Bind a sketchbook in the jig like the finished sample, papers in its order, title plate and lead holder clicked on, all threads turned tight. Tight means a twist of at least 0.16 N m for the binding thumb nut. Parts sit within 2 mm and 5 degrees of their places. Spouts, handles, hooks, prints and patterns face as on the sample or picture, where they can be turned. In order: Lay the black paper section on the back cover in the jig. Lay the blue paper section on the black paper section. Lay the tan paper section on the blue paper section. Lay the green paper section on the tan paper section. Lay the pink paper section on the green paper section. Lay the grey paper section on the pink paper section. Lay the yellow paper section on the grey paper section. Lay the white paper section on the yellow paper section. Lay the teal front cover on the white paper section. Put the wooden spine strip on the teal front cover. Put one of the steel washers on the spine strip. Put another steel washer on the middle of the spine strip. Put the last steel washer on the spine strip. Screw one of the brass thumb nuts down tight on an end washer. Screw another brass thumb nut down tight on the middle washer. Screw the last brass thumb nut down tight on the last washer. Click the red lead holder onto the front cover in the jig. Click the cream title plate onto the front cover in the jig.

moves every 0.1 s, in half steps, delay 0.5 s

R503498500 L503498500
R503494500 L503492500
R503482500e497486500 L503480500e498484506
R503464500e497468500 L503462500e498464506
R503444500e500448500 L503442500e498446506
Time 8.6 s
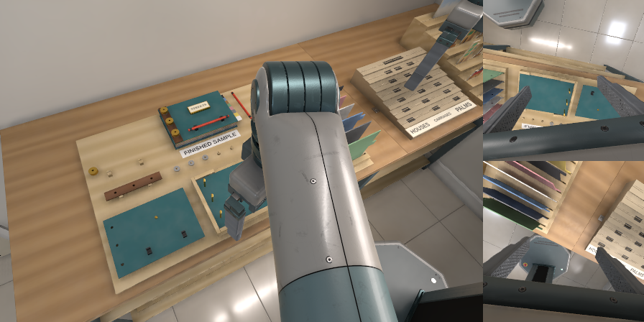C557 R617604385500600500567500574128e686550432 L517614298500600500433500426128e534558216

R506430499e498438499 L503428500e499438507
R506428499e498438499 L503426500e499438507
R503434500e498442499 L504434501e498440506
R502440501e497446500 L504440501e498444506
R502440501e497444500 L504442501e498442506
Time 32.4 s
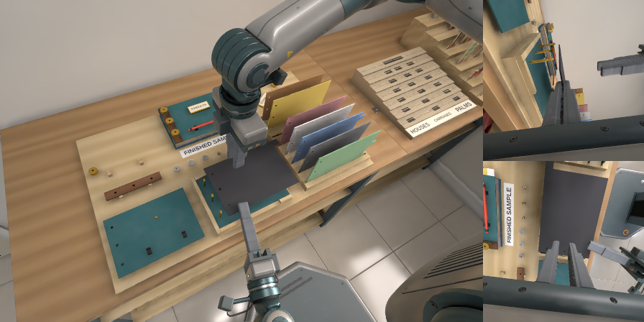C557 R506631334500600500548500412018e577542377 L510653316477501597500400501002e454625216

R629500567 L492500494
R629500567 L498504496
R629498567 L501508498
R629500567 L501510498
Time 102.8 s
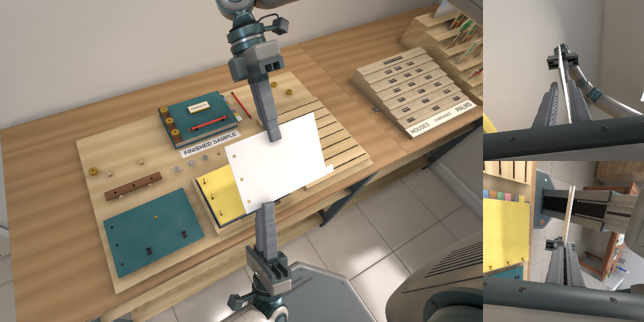C557 R524608332534571438534430438002e584540381 L521628308490431572534430438020e464634220

hold
hold
R504498498500500500516
hold
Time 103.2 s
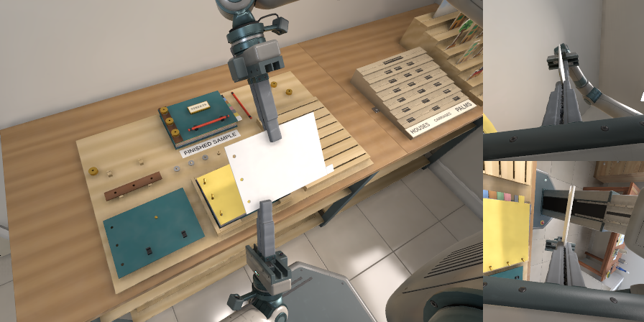C557 R524608333534571438534429438002e584540381 L521628308490431572534430438002e464634221

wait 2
R500494503 L504502495
R498488509 L507508491
R493482515502500501500 L510518485498500499500e504504501
R488482518505500504500 L511526483494500498500
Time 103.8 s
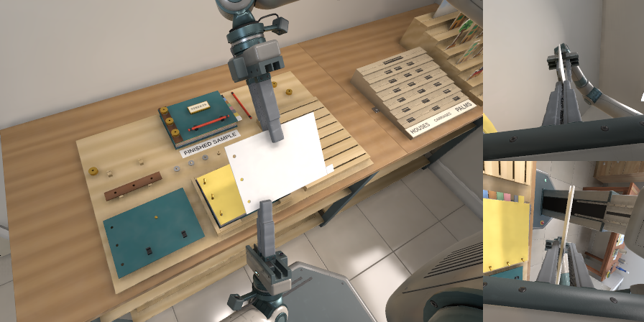C557 R524608332534571438534429438018e584540381 L521628308490432572534429438002e464634220

R482496516514500508500 L504532488488500493500
R475520508524500514500 L496538502477500487500
R470540499533500519500e488464486 L486542514467500481500
R467554494540500524500 L478544524459500478500
R464558494544500525500 L474546526456500475500
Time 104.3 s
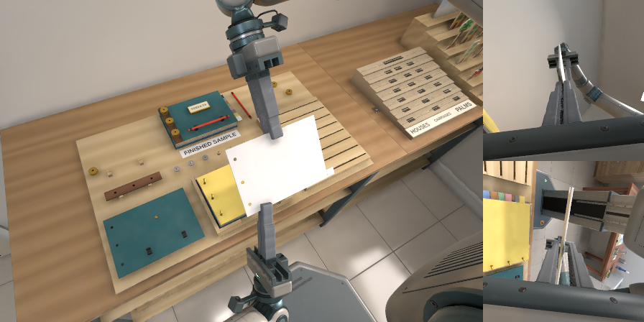C557 R523606334534571438534430437018e584539381 L521630306490432573534429438002e464635220

R464562494546500526500 L474548526456500475500
R463560496546500526500 L477550525454500474500
R463560496547500527500 L477550525453500475500e474476487
R461556494547500527500 L477550525454500474500
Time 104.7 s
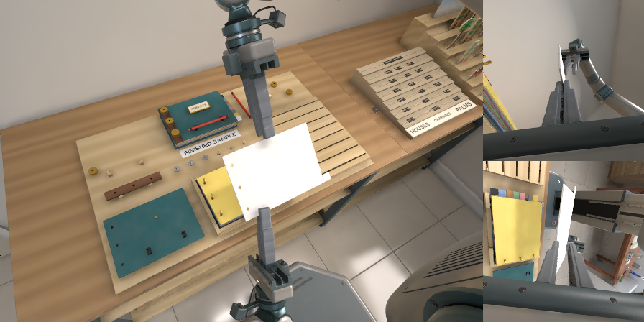C557 R519611335527582450539443428018e582534379 L520636308485445582528418450002e464634217

R461556494546500526500 L477548523456502475500
R464550494541500525500 L479544519459502478500
R471540495534500522500e459462452 L485538516467500481500
R481528498525500517500 L490526510476500486500
